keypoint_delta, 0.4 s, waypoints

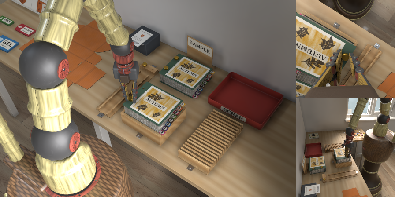R -160 1152 1038, 0 100 1, -99 0 12, 19. Base. Camera 2075, -6 75 66, 100 8 0

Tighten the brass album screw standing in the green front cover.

R499500501513500498491500500 B500500500
